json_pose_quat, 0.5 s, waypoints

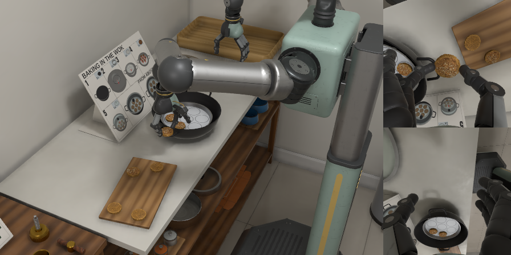R 455 -264 204, 0 0 -100, -100 -1 0, 104, tips 0 -62 145, 23 60 146, 0 60 146, -23 60 146. L 478 249 140, -1 -2 -100, 31 95 -2, 41, tips 0 31 145, 23 -87 140, 0 -28 146, -23 -89 140. Base. Camera -202 1440 1150, 35 -72 -59, -89 -45 1
{"right": {"position": [0.455, -0.264, 0.204], "rotation": [0.002, 0.711, -0.704, -0.001], "gripper": 0.104, "thumb": [0.000, -0.062, 0.145], "index": [0.023, 0.060, 0.146], "middle": [0.000, 0.060, 0.146], "ring": [-0.023, 0.060, 0.146]}, "left": {"position": [0.478, 0.249, 0.140], "rotation": [0.001, -0.159, -0.987, 0.011], "gripper": 0.041, "thumb": [0.000, 0.031, 0.145], "index": [0.023, -0.087, 0.140], "middle": [0.000, -0.028, 0.146], "ring": [-0.023, -0.089, 0.140]}, "base": [0.000, 0.000, 0.000]}

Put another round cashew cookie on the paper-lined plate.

{"right": {"position": [0.455, -0.265, 0.203], "index": [0.023, 0.059, 0.147], "middle": [0.000, 0.059, 0.147], "ring": [-0.023, 0.059, 0.147]}, "left": {"position": [0.454, 0.081, 0.129], "rotation": [0.003, -0.050, -0.999, 0.022], "gripper": 0.026, "thumb": [0.000, 0.026, 0.144], "middle": [0.000, -0.022, 0.145], "ring": [-0.023, -0.093, 0.136]}}
